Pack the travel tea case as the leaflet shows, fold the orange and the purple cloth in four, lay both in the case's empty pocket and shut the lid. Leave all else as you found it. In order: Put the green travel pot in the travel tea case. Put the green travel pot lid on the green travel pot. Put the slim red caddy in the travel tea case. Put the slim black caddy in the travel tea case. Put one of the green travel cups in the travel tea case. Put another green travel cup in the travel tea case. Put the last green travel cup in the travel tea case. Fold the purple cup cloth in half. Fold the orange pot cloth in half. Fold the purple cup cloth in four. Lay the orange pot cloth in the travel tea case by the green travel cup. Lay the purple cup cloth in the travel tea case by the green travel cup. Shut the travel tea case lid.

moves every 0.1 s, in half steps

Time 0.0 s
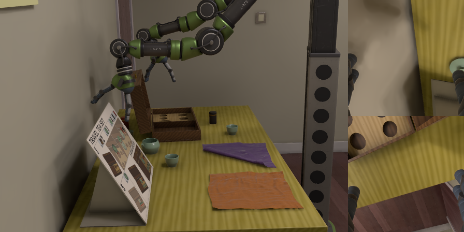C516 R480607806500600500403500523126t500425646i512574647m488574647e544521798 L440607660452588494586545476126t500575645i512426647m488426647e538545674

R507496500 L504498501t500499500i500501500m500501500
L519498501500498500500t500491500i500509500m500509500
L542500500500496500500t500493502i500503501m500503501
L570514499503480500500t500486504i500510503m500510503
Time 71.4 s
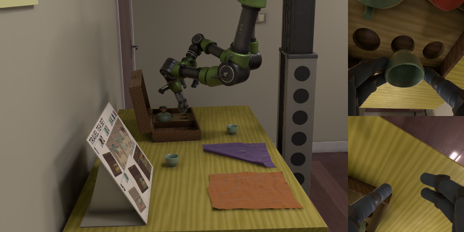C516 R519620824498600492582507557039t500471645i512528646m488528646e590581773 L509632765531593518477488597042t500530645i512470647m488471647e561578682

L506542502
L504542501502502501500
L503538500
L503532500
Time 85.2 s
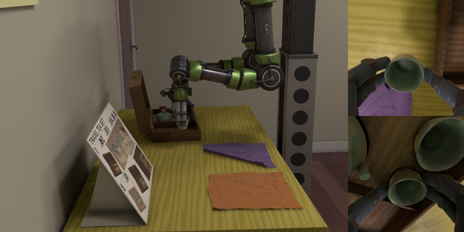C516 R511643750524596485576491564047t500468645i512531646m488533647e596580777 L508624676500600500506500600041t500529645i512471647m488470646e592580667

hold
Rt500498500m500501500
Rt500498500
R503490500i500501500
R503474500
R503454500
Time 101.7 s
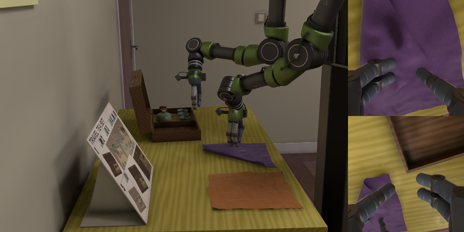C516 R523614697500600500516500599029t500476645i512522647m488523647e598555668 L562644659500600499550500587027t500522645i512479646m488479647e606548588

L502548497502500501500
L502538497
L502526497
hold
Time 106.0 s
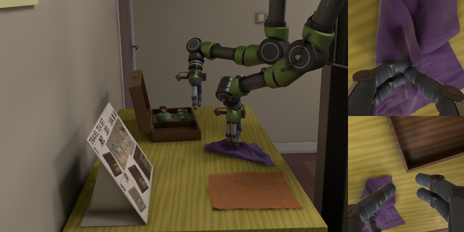C516 R524614697500600500516500599025t500478645i512520647m488521647e599555667 L559642656500600500550500587000t500507645i512495647m488495647e607549586

R601520487t500505500m500495500
R629526482t500502500i500499500m500498500
R647532481t500504499i500497499m500497499
R655536476502500501500t500502500i500498500m500497500
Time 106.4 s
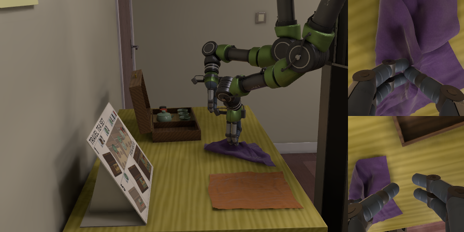C516 R543618694500600499516501599017t500483645i512516647m488517646e610554658 L560642656500600500550500587000t500507645i512495647m488495647e607549586

R653540472502502501500t500504499i500496499m500497499
R651544466t500508497i500493498m500494498
R644548454497500500500t500501500i500499500m500499500
R637556441494498498500t500498501i500502501m500501501
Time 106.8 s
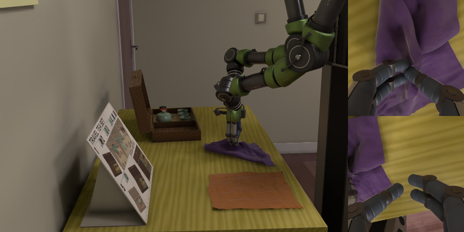C516 R565625690499600499516501599008t500487644i512512646m488513646e618549642 L560642656500600500550500587000t500507645i512495647m488495647e606549586

R613570426492498497500
R589586418492498497500 L501500498
R557588428494498498500i500501500 L501508498
R534584443 L501518498
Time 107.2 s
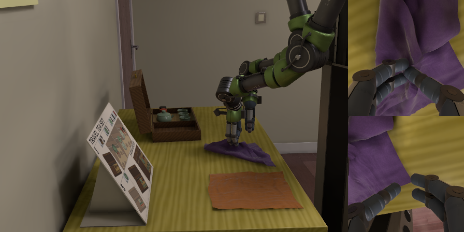C516 R578637678500600495515505599014t500484645i512515647m488515647e619545631 L560643656500600500550500587000t500507645i512495647m488495647e606549586

R515572462 L502528501
R506562477 L502532501
R502554487 L502534501
R501548491 L500530500
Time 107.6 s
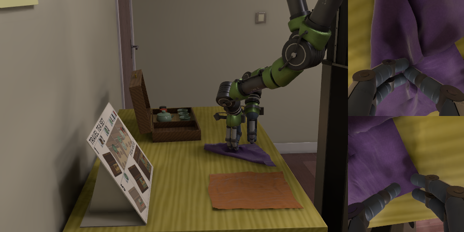C516 R579647674500600495515505599014t500484645i512515647m488515647e619546632 L559647656500600500550500587000t500507645i512495647m488495647e604547589

R502534494 L501522498
hold
hold
hold
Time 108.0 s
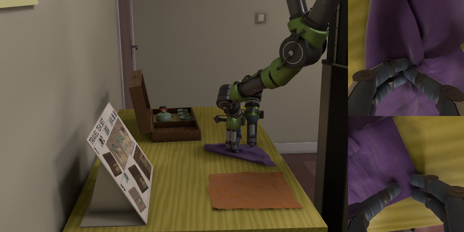C516 R579650674500600495515505599012t500484645i512514646m488514646e619546634 L559649656500600500550500587000t500507645i512495647m488495647e602546590

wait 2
Ri500502502
Ri500503502m500502502
Rm500503502 L501502498
hold
Ri500504502
Rm500503502
hold
Rm500504502
Ri500504503
Ri500505503 Lt500488494i500509495m500509495
L499502494t500500498i500498498m500499498
Rm500504502 L496502492t500513501i500486500m500486500
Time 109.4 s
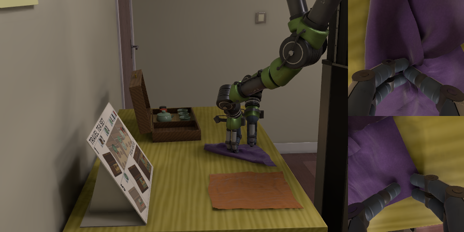C516 R579650674500600496515504599013t500484645i512514646m488514647e619546633 L559650656500600500550500587000t500507644i512495646m488494646e602546590

L494502491t500518501i500483500m500483500
Ri500505502 L493500490t500519502i500484501m500483501
L494500491t500515501i500487501m500487501
Ri500505502 L494500491t500511500i500491500m500491500
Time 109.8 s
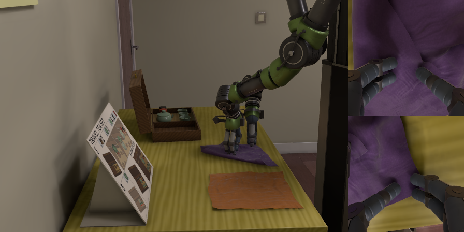C516 R579649674500600496515504599013t500484645i512514647m488515647e619546633 L558650654500600500550500587028t500524645i512479646m488478646e602546590

Rm500504501 L494502491i500493500m500493500
Ri500506502 L493502490t500503500i500498500m500497500
L493500490t500492498i500506499m500506499
L493500490t500485497i500511498m500511498
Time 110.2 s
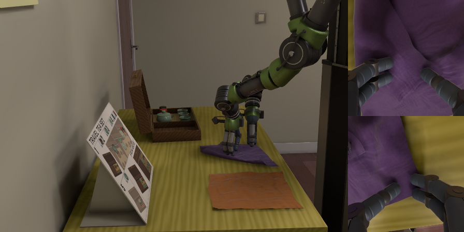C516 R579650674500600495515505599013t500484645i512515646m488515646e619546633 L557650653500600500550500587035t500528645i512476646m488475646e602546589

Rm500505502 L493500490t500483495i500512497m500513497
Lt500488497m500509498
Lt500507503i500494502m500494502
L498498499m500491503
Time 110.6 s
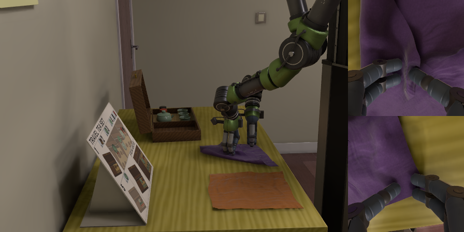C516 R579650674500600495515505599014t500484645i512515646m488515646e619546633 L556650651500600500550500587011t500514642i512486644m488486644e601546589

hold
Ri500506503
Lt500502501i500498501m500497501
hold
L496502495t500502501
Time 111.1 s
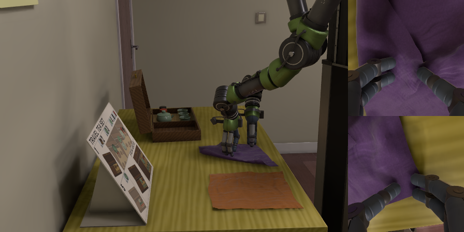C516 R579649674500600495515505599014t500484645i512515647m488515647e619546633 L556650651500600500550500587029t500524646i512478647m488478646e601546588

L486502485498500503500i500499500
L479502475495500504500m500498501
Rm500504502 L472502467494500505500i500498500
L467502464494500505500i500499500m500499500
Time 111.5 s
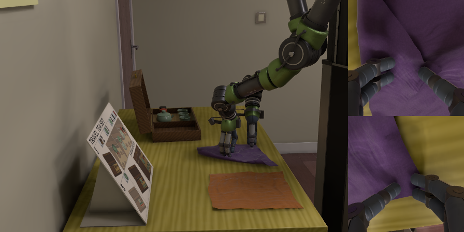C516 R579649674499600495515505599014t500484645i512515647m488515647e619546633 L553649648498600499550502587032t500526646i512477647m488476647e601546588

L465502463494500505500t500499499
L465502463494500505500m500501499
L465502460493500507500t500496499
Ri500507503 L465502460493500507500t500493499
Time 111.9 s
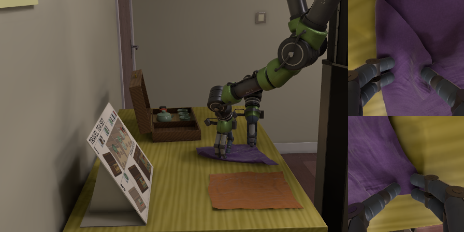C516 R579650674499600495515505599013t500484645i512514646m488514646e619546633 L548649643496600496550505586034t500528646i512477647m488477646e600546586

Rm500506502 L465502460493498507500t500492499
L465502463493498507500t500493499
L469502465493500507500
Ri500508503 L472502470493500507500t500493499
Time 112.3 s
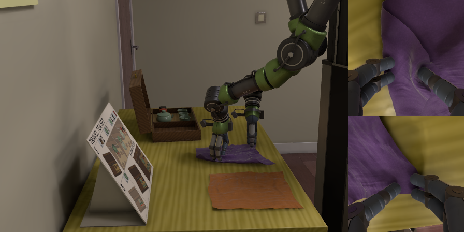C516 R579650674499600495515505599013t500484645i512514647m488514646e619546633 L543649638493600493550509586030t500524645i512477647m488477646e598546585

Rm500507502
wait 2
Lt500498500
L500502497t500499500
hold
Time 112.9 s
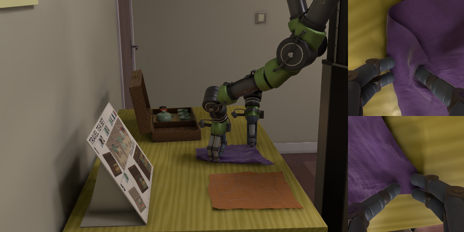C516 R579649674499600495515505599013t500484645i512515647m488515647e619546633 L541649636491599492549511586028t500522645i512477647m488477646e598546584

L496502492t500499500
Rm500507502 L486502482496500502500t500499500
L477502474495500504500t500499500
Ri500508502 L469502465493500507500t500499500
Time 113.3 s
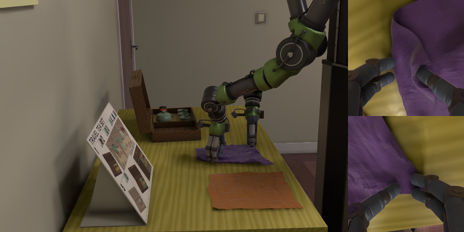C516 R579649674499600495515505599013t500484645i512515647m488515646e619546633 L539649634491599491549513586030t500524646i512477647m488477646e597546584

L465502463493500507500t500499500
L463502459493500507500
Ri500508503 L462502457491500509500t500495499
Ri500509503m500508503 L460504456491498509500
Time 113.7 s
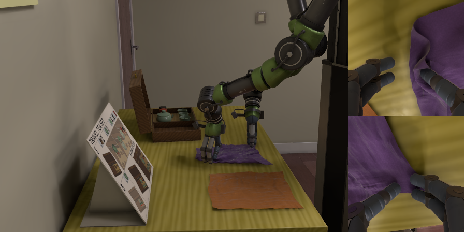C516 R579650674499600495515505599013t500484645i512514646m488514646e619546633 L534648628488599488549517585033t500527646i512477647m488477646e596546583

L462504457490498507500t500491498
L463502459490500507500
Ri500510504m500508503 L462502457491500509500t500493499
L463502459491500509500t500494499
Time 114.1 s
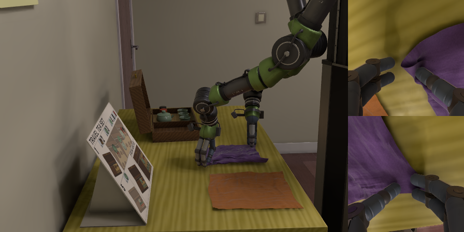C516 R579650674500600495515505599013t500484645i512515646m488515646e619546633 L528649622484597484548522585028t500522645i512477647m488477646e593545582

L464494461493500507500t500497500
L469484465493500507500
L474466471494500505500t500499500
L482440480t500502500
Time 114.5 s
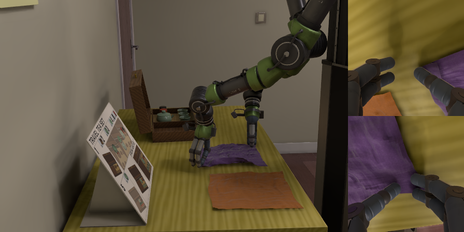C516 R579649674500600495515505599014t500484645i512515647m488515647e619546633 L523646617481596481548526584026t500520645i512477647m488477646e592545581

L489426487t500504501
L495422494
L498436496
L500458497
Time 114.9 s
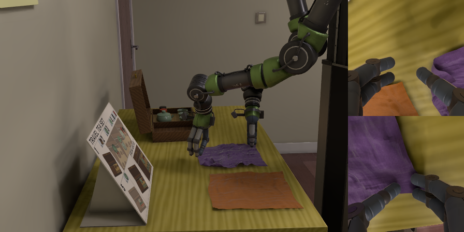C516 R579649674500600495515505599014t500484645i512515647m488516647e619546633 L522635615481596480547527584029t500523646i512477647m488477646e598548578

Lt500501500
Rm500506502 L500492500
hold
Ri500510503
hold
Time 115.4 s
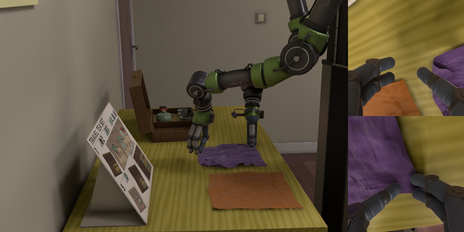C516 R579649674500600495515505599014t500484645i512515647m488516647e619546633 L522634615481596480547527584030t500524646i512477647m488477646e598548577

hold
hold
L502498504
hold
hold
Rm500505502
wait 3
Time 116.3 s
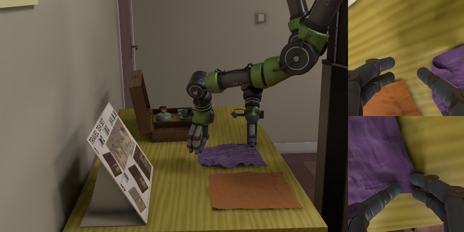C516 R579649674500600495515505599014t500484645i512515647m488516647e619546633 L522633615481596480547527584030t500524646i512477647m488477646e598548577

R500482503498500499500t500492500i500518502m500513501 L523502506501494498500
R491458506497498498500i500520502m500515501 L549504511505486496500
R460432518492494497500i500518501m500514500 L588506519510474493500
R422418525490488497500i500500499m500501499 L618508524514466491500
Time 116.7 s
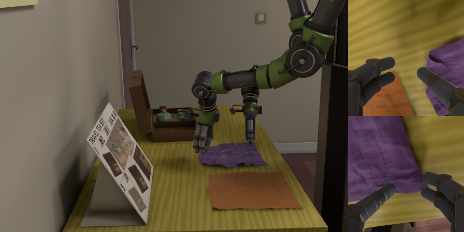C516 R576644675501600493514506599037t500477645i512533649m488529648e621546634 L529634617484597481541523588030t500524646i512477647m488477646e603550576

R383432522491484499500i500492498m500495499 L642510526515458489500
R355456506493480500500i500490498 L654512530518454488500
R340480478499478502500i500493499 L660514532520452490500
R336494453505478504500 L660514532520452490500
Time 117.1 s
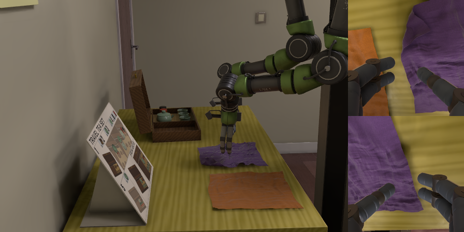C516 R556637676503600491504509600030t500476645i512524647m488524647e621551650 L552636622493599488520513597030t500524646i512477647m488477646e620554569

R342502432511478505500 L657514529521454491500
R351506422513480507500m500499500 L649512526520456492500
R376508425513484507500 L626510520519464494500
R406508439509488504500 L600506515515472496500
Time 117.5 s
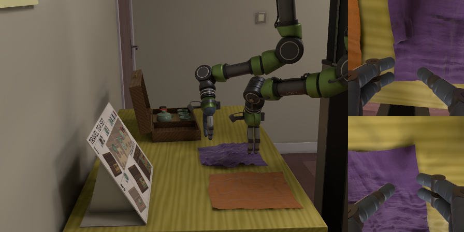C516 R533638666501600498493502600029t500476645i512523647m488523647e612554664 L573638626499600497499503600030t500524646i512477647m488477646e636555559

R442506461 L562504510
R470502481502496504500 L534502505506490499500
R489500492500498503500
hold
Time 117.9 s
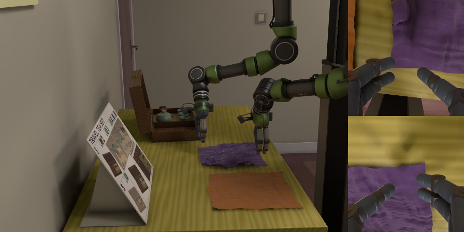C516 R528638662500600500491500600029t500476645i512523647m488523647e607555666 L579638627500600500493500600030t500524646i512477647m488477646e640554554

hold
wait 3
R502500501
R502500504
hold
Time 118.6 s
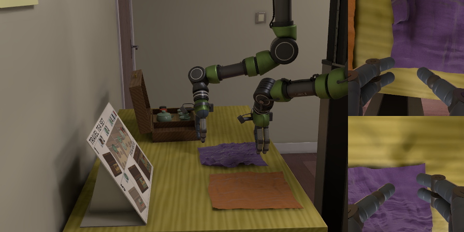C516 R528638662500600500491500600029t500476645i512523647m488523647e607555666 L579638627500600500493500600030t500524646i512477647m488477646e640554554

hold
hold
hold
R504474491 L502480504i500501500
R510454475499496502500 L502464511500498500500
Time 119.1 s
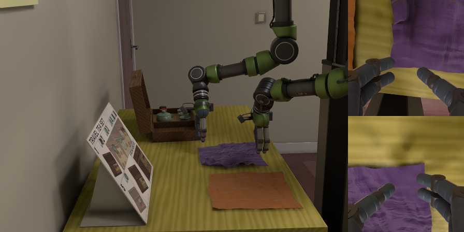C516 R528637662500600500491500600029t500476645i512523647m488523647e607555666 L579637628500600500493500600030t500524646i512477647m488477646e640554554

R518458434498490503500 L503458544502494501500
R524480399496486502500 L502468576504490501500
R518506387497484500500 L503490606506486502500
R507518399501486498500 L503508616506484502500
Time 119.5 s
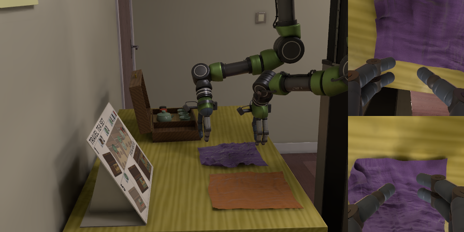C516 R531634649499600499484501599029t500476645i512523647m488523647e611554667 L579633638499600502487498599030t500524646i512477646m488477646e637555556

R498518432 L502518603503486502500
L502518583503490502500
R500506483 L503512551502494501500
L503506527
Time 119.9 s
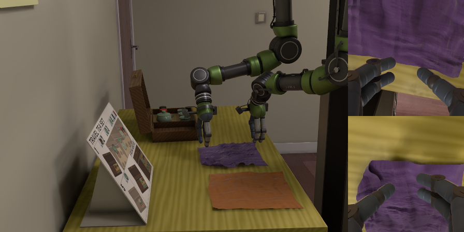C516 R530636642500600500481500598029t500476645i512523647m488523647e609555669 L579636651498600503482497598030t500524646i512477646m488477646e630555563

hold
hold
hold
hold
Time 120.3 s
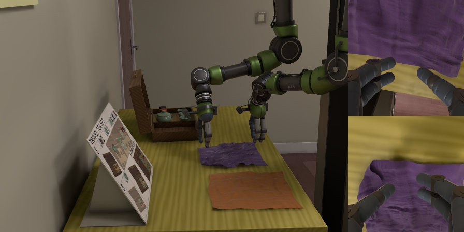C516 R530636642500600500481500598029t500476645i512523647m488523647e609555669 L579636651498600503482497598030t500524646i512477646m488477646e630555564

R503520500500498500500 L497520500497498498500
R506542499 L493542503495496496500
R506562499500496500500 L492562501495496496500
R504568498 L494570501497496498500
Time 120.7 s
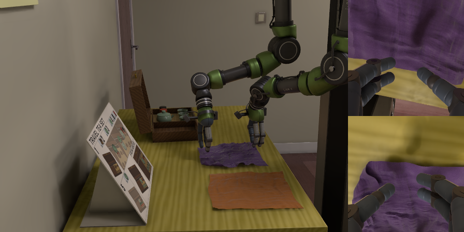C516 R530642642500600500480500598029t500476645i512523647m488523647e607555669 L578642652500600501480499598030t500524646i512477646m488477646e628555567

R503562500 L497562500
R504550498 L498550499
R503532500 L501532498
hold
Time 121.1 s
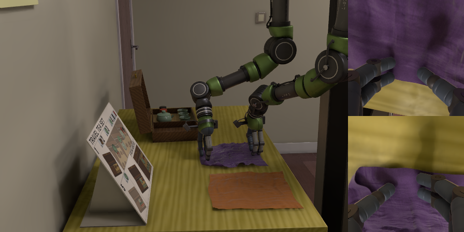C516 R530650642500600500479500598029t500476645i512523647m488523647e604555668 L578650652500600500479500598030t500524646i512477646m488477646e625555571

hold
hold
hold
Rt500504500i500496500m500496500 Lt500496500i500504500m500503500
Ri500495500m500495500 Lt500495500m500504500
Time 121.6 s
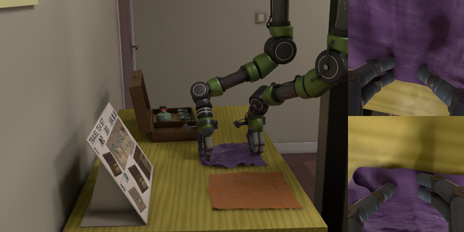C516 R530650642500600500479500598028t500477645i512522646m488522647e603555668 L578650652500600501479499598029t500523645i512478646m488478646e625555571

Rt500504500m500495500 Li500505500
Rt500504500i500496500m500495500 Lt500495500i500504500m500504500
Rt500504500i500496500m500495500 Lt500495500i500504500m500504500
Rt500504500i500496500 Li500504500
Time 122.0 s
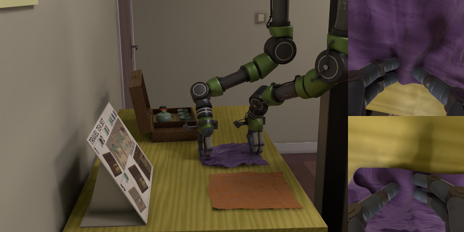C516 R530650642500600500479500598017t500482645i512517646m488516646e603555668 L578650652500600501479499598018t500517645i512483646m488482646e625555571

Rt500504500i500496500m500496500 Lt500496500i500504500m500504500
Rt500504500i500496500m500496500 Lt500496500i500504500m500504500
R503502500t500504500i500496500m500496500 Lt500496500i500504500
Rt500504500i500496500m500496500 Lt500496500i500504500m500504500
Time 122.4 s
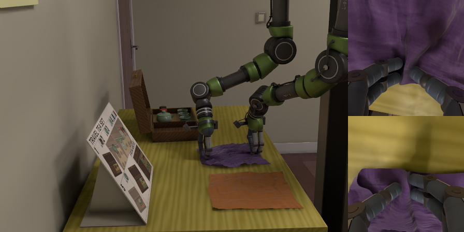C516 R530650642500600500479500598009t500486645i512512646m488512646e603555668 L578650652500600501479499598009t500513645i512487646m488486646e625555571

Rt500504500i500496500m500496500 L501502498t500496500i500504500
Rt500504500i500496500m500496500 Lt500496500i500504500m500504500
Rt500504500i500496500m500496500 Lt500496500i500504500m500504500
Rt500504500i500496500m500496500 Lt500496500i500504500
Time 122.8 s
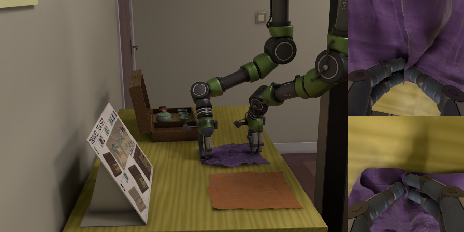C516 R531650642500600500479500598001t500490645i512508646m488508646e603555668 L578650652500600501479499598000t500508645i512491646m488490646e625555571

Rt500505500i500496500m500496500 Lt500496500i500504500m500504500
Rt500505500i500496500m500496500 Lt500500501i500505500m500504500
Rt500505500i500496500m500495500 Lt500501500i500505500m500505500
Rt500501500i500495500m500495500 Li500506500m500506500
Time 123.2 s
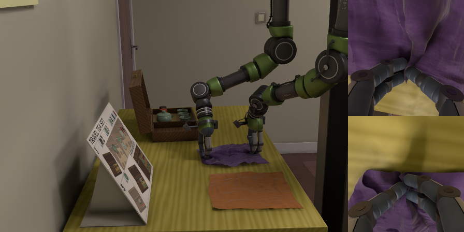C516 R531649642500600500479500598000t500492646i512506647m488505647e603555668 L578649652500600501479499598000t500508646i512493647m488492647e625555571

Rt500503499i500498499m500498499 Li500502499
Rt500509496i500493497m500493497 Lm500506499
Rt500515493i500490495m500490495 Lt500493497i500506497m500505497
Rt500518491i500487494m500487494 Lt500487495i500510496m500508496
R503502500 L501502498t500483492i500514494m500511494
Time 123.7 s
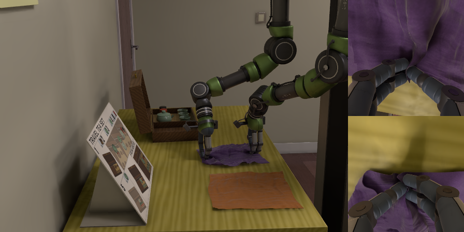C516 R530650642500600500479500598000t500493646i512504647m488505647e603555668 L578650652500600501479499598000t500509646i512495647m488495647e625555571

R503490500m500487494 L501490498
R503476500 L502476497
R503462500 L503462500
R503452500 L503452500
